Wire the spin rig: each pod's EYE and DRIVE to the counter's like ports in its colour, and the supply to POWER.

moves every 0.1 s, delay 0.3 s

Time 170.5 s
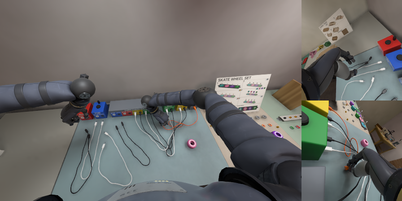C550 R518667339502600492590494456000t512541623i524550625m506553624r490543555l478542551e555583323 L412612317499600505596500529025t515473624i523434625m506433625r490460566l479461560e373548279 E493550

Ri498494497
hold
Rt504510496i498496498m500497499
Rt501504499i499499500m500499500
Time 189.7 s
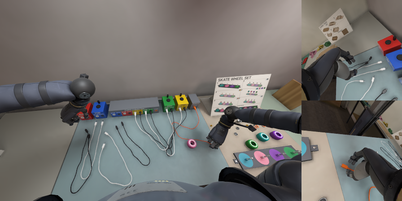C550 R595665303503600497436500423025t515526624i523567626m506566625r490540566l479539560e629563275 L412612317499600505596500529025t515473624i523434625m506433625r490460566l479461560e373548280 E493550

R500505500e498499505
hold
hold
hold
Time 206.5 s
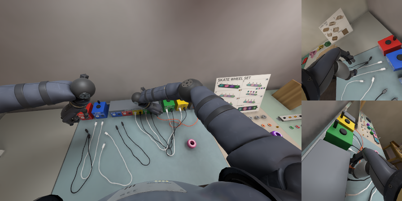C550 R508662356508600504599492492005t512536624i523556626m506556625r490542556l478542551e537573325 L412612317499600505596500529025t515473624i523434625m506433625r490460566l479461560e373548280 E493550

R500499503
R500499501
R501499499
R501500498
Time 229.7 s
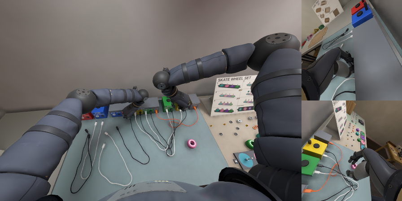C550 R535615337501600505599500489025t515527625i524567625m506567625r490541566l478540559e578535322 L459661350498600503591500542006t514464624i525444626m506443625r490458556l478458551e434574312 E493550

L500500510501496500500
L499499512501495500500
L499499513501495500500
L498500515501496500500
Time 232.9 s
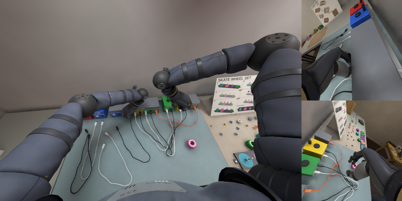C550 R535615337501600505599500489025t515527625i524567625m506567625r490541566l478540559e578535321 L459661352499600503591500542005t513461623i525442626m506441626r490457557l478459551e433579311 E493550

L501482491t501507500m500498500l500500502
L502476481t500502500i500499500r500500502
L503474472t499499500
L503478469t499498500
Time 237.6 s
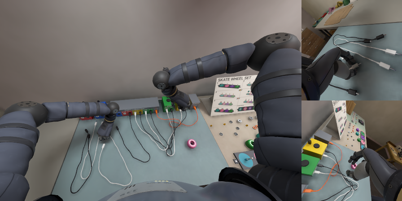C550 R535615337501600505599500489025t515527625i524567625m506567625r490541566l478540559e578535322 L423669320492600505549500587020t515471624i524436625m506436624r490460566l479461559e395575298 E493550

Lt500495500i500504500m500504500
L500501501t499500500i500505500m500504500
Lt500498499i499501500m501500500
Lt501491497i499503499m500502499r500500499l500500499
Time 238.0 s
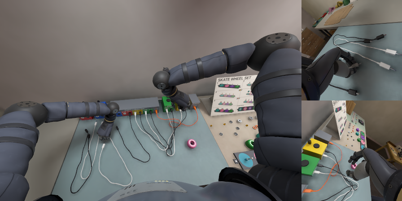C550 R535615337501600505599500489025t515527625i524567625m506567625r490541566l478540559e578535322 L423669320492600505549500587011t515465625i524440625m506439625r490460566l479461559e395575298 E493550

Lt502483495i498505498m500504498r500500497l500500497
Lt502481493i499507497m499507497l501500497
Lt502483494i498508497r500500497
Lt502483494m499508497r500500497l501499498
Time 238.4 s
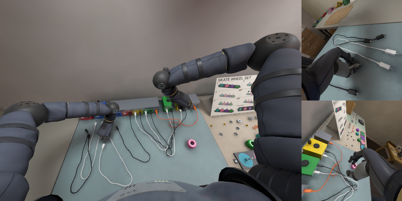C550 R535615337501600505599500489025t515527625i524567625m506567625r490541566l478540559e578535322 L423669320492600505549500587009t515465625i524442626m507441625r490460566l479461559e395575298 E493550

Lr500500497l501499498
Li499509497r500500497l500500498
Lr500500497l500500498
hold
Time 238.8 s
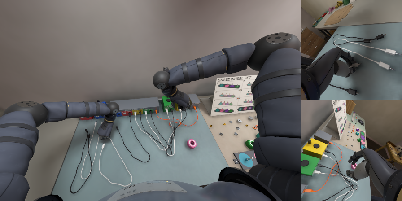C550 R535615337501600505599500489025t515527625i524567625m506567625r490541566l478540559e578535322 L423669320492600505549500587006t515462624i523441625m506441625r490460562l479461556e395575298 E493550

L501500500r500499498l500499498
L501496499
L501490499
L502483499t502486495i498508497m500506497r499499498l500499499
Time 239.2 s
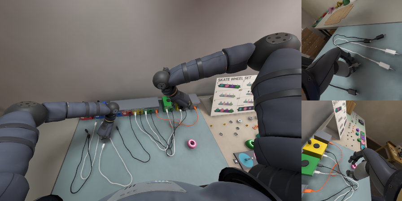C550 R535615337501600505599500489025t515527625i524567625m506567625r490541566l478540559e578535322 L423669320492600505549500587006t515462624i524442625m506441625r491460559l479460553e395575298 E493550

L503481498t501488496i499507498m500505498
L502487498
Lr500498499
hold
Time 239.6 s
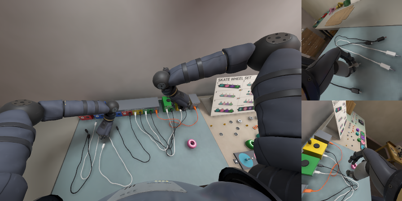C550 R535615337501600505599500489025t515527625i524567625m506567625r490541566l478540559e578535322 L424664319492600505550499587006t515462624i524441626m506441625r490459557l478459552e394573298 E493550

hold
L500500500
L500493500500501500500
L501482500500503500500
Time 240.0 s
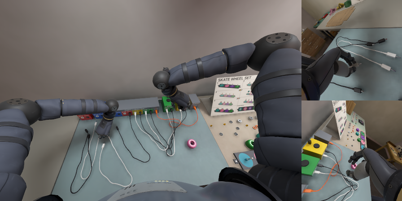C550 R535615337501600505599500489025t515527625i524567625m506567625r490541566l478540559e578535322 L424662319492600505549499587007t515462624i524441626m506441625r490457556l478458551e393571298 E493550

L508475501500508500500
L518473502500514500500
L527478504501518501500
L532488505501520501500
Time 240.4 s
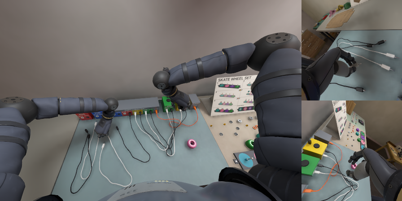C550 R535615337501600505599500489025t515527625i524567625m506567625r490541566l478540559e578535322 L424657319492600505553499585007t515462624i524442626m506441625r490457556l478458551e392569297 E493550

L534496505501521500500
L535501505501521500500
L532507505501519500500
L528513504500516500500
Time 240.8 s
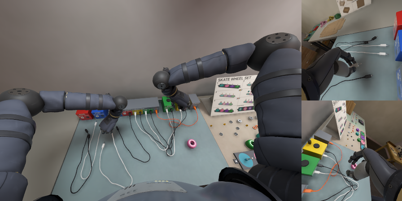C550 R535615337501600505599500489025t515527625i524567625m506567625r490541566l478540559e578535322 L435649321493599508571499570007t515462624i524442626m506441625r490457556l478458551e398564302 E493550

L522515503500512499500
L513514502500508499500
L506510501501505500500
L502505500501502500500
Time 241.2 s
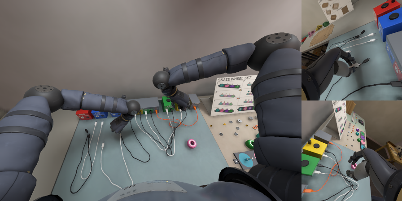C550 R535615337501600505599500489025t515527625i524567625m506567625r490541566l478540559e578535322 L449652323496599510588499547007t515462624i524442626m506441625r490457556l478458551e410567308 E493550

hold
hold
L500500500
hold
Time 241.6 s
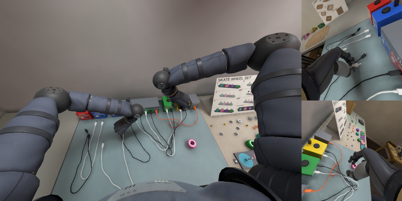C550 R535615337501600505599500489025t515527625i524567625m506567625r490541566l478540559e578535322 L453657324498599511592498539007t515462624i524442626m506441625r490457556l478458551e414569309 E493550

hold
L499502509499501500500
L497505520497502500500
L497506528496502499500
L497507533496502499500
L496507533496502500500
L496506529497502500500t502487496m500506498
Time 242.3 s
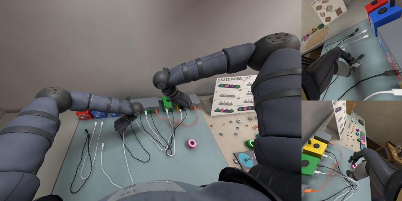C550 R535615337501600505599500489025t515527625i524567625m506567625r490541566l478540559e578535322 L452658328498600509593499538007t515462624i524442626m506441625r490457556l478458551e415570310 E493550

L497503523498502500500t502485495i498508497m500507497
L498501517t502483494i498509497m500508497
L499500512t502485495i498508497m500507497
L499500508t501488496i498507498m500506498
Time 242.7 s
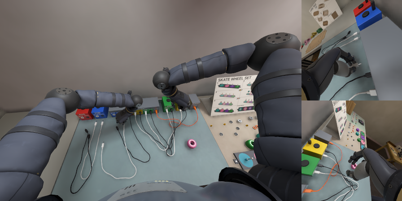C550 R535615337501600505599500489025t515527625i524567625m506567625r490541566l478540559e578535322 L451661341499600503594500535007t515463624i524442626m506441625r490457556l478458551e421572311 E493550

L499500505
L499500504
L500500503
L500500503
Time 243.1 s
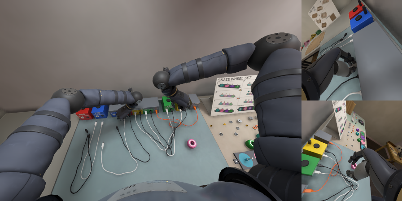C550 R535615337501600505599500489025t515527625i524567625m506567625r490541566l478540559e578535322 L450661347499600502594501534006t515462624i524442626m506441625r490457556l478458551e424573311 E493550

L500500505500499500500
L500500507500497500500
L500500509500495500500t502486495i499508497m500508496
L500500511500495500500t503484495i499509497
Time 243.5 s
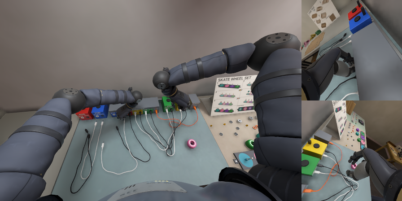C550 R535615337501600505599500489025t515527625i524567625m506567625r490541566l478540559e578535322 L450661349499600502594501534007t514462624i524442626m506441626r490457556l478458551e425573312 E493550

L500500512501495500500t503483494i498510497m499509496
L500500513502495500500
L500502514501494500500t504484494
L501502515501494500500i499511496m500512495
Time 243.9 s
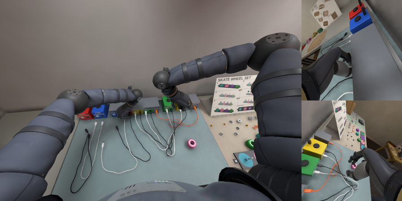C550 R535615337501600505599500489025t515527625i524567625m506567625r490541566l478540559e578535322 L450661352498600501592501540006t513461624i524442626m506439626r490457556l478458551e427574312 E493550

L500502515501498500500
L499502516501501499500
R501503506 L500501517500498499500
L501499518500494500500
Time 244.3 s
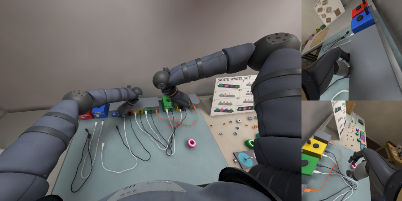C550 R535615337501600506599500489025t515527625i524567625m506567625r490541566l478540559e578535324 L450662354498600501588501547005t510458623i524440627m505437627r490457556l478458551e431576314 E493550

L500500518
L499500518500499500500
L499500518499500500500
R500503506
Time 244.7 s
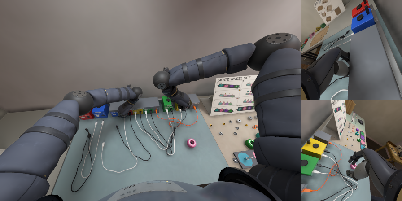C550 R535615338501600506599500489025t515527625i524567625m506567625r490541566l478540559e579535324 L451661355499600502587500549004t509456622i525439627m505435627r490457556l478458551e431576314 E493550

hold
hold
L499500512499502500500
R500503506 L498501506499506500500
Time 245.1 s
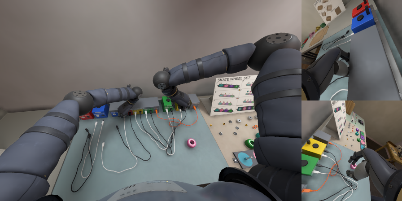C550 R535614338501600506599500489025t515527625i524567625m506567625r490541566l478540559e579535324 L451661355499600503587500549004t509456622i525439627m505435627r490457556l478458551e431576314 E493550

L498501501499510500500
L498500497499511500500
L499500496499507501500
L500500497
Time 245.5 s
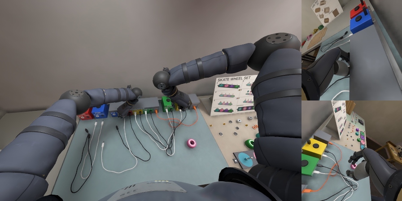C550 R535615337501600505599500489025t515527625i524567625m506567625r490541566l478540559e578535322 L450661353499600503590500543005t511457623i525439627m505436627r490457556l478458551e429575312 E493550

R500500500 L500500497t503490497i497509497m501508497
L499500497499500500500t503489496m500509496
Lt503486495i497510496
L500500498t503484494i498511496m499510496
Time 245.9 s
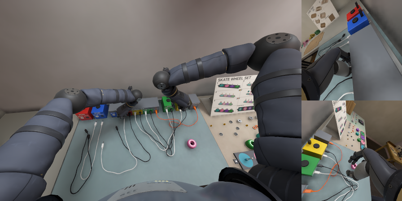C550 R535615337501600505599500489025t515527625i524567625m506567625r490541566l478540559e578535321 L450661351499600503594500535005t514460624i525440626m506440626r490457556l478458551e426573311 E493550

Lt503483494
L500500500t502489496i498506498m500505497r500501502l500500501
L499500502t501502499i499498499m501498499r500502506l501503503
Lt501510500i499492499m501493499l501502507
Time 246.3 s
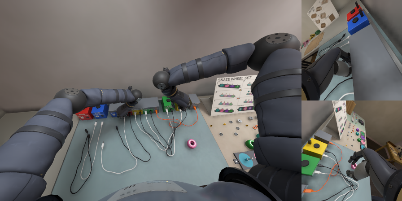C550 R535615337501600505599500489025t515527625i524567625m506567625r490541566l478540559e578535321 L450661351499600502594500535006t514462624i524442626m506441626r490457556l478458551e426573311 E493550

L499498501t502512501i500492500m501493500r500501508
L500491497t501510501i500493500m500493500l500500504
L501482491t500504500i500498500m500497500r500501503
L502476480m499500500r500500501l500500502
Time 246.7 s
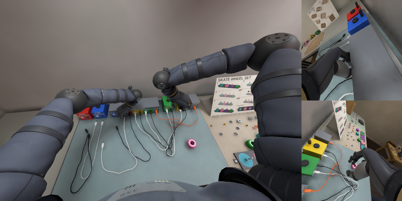C550 R535615337501600505599500489025t515527625i524567625m506567625r490541566l478540559e578535322 L449661352499600502594501535015t514467624i524437625m506437625r490459561l479461556e426573312 E493550

L503474471m500501500l500500501e480478498
L503478469e483481498
L503485471
L503491478
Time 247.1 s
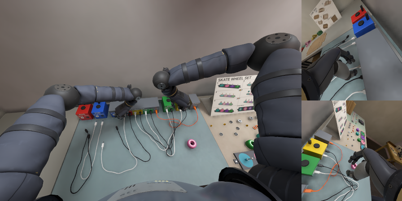C550 R535615337501600505599500489025t515527625i524567625m506567625r490541566l478540559e578535322 L450653345499600502594500535026t515473624i524433625m506433625r490460566l479461559e421568311 E493550

L502494486
L501497492
hold
hold
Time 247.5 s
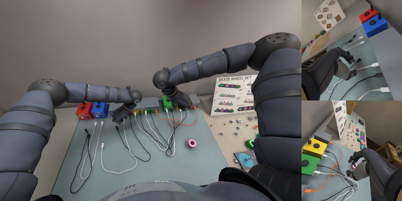C550 R535615337501600505599500489025t515527625i524567625m506567625r490541566l478540559e578535322 L451646335499600503594500535025t515473624i524433625m506433625r490460566l479461559e415562311 E493550

hold
hold
L488501499500501500500
L475501498500502500500
L462501497500504500500
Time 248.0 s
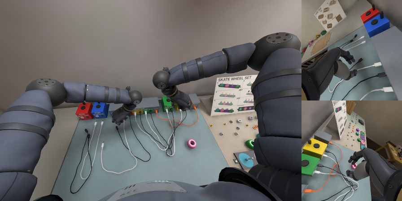C550 R535615337501600505599500489025t515527625i524567625m506567625r490541566l478540559e578535322 L451646333499600502594501535025t515473624i524433625m506433625r490460566l479461559e415561311 E493550

L453501496501506500500
L450501496501506500500
L450502496501506500500
L450502496501507500500
